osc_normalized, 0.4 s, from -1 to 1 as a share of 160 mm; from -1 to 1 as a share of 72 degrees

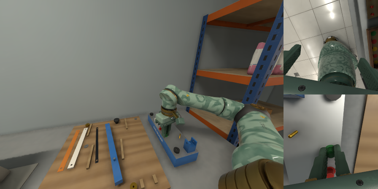R 402 -426 68, 1 1 -100, 27 96 1, 15. L 331 350 63, -7 -1 -100, 49 -87 -3, 110. Base. Head -46 20. Camera 222 -67 422, 65 -67 -35, -72 -70 0

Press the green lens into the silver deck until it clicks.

[0.002, 0.001, 0.003, 0.002, 0.001, -0.001, 0.55, 0.000, 0.000, 0.000, 0.000, 0.000, 0.000, -1.00, 0.000, 0.000, 0.000, 0.000, 0.000]
